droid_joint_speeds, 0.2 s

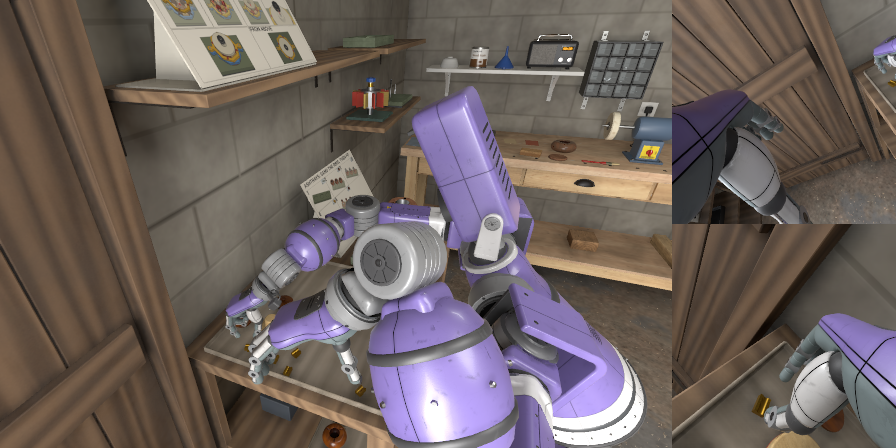R joints 122 12 -95 76 58 -66 64, 640 53 907, 0 0 -100, 99 16 0, 18, tips 15 24 125, 15 70 125, 7 44 74, -10 40 66. L joints 143 80 -53 115 97 -112 35, 370 350 1202, 0 0 -100, -100 0 0, 96, tips 15 12 123, 21 -106 124, 4 -106 125, -13 -107 122. Torso joints 361. Base. Camera 258 654 1592, 20 -85 -49, -98 -22 -2

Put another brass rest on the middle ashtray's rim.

[-0.01, -0.01, 0.00, -0.02, 0.01, 0.00, -0.03, 0.81, 0.000, 0.000, 0.000, 0.000, 0.000, 0.000, 0.000, 0.000, 0.000, 0.000, 0.000, 0.000, 0.00, 0.00, 0.00, 0.00, 0.00, 0.00, 0.00, 0.00, 0.000, 0.000, 0.000, 0.000, 0.000, 0.000, 0.000, 0.000, 0.000, 0.000, 0.000, 0.000, 0.000, 0.000, 0.000, 0.00]
